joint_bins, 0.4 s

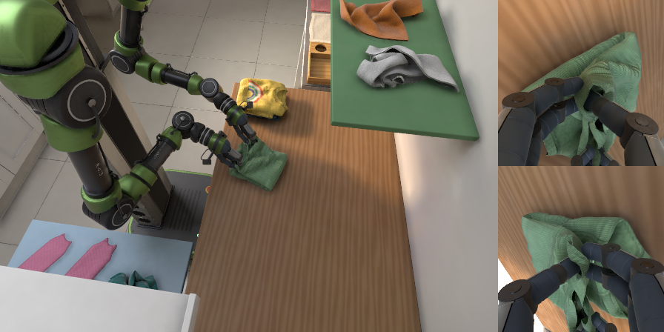R joints -68 -20 115 -77 -85 -90, 361 -30 858, 61 -10 -79, -74 28 -60, 0, tips 0 -7 143, 12 9 145, -12 9 145. L joints -14 -35 123 61 -23 111, 396 77 859, 53 -31 -79, 61 -51 61, 0, tips 0 6 145, 12 -6 145, -12 -5 147. Torso joints 626. Base. Camera 478 -573 1766, -7 51 -86, 99 14 0

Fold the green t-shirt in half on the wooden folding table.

119 129 121 125 121 136 0 128 128 128 128 128 128 128 128 128 130 123 124 158 131 97 0 128 128 128 128 128 128 128 128 128 128 128 128 128
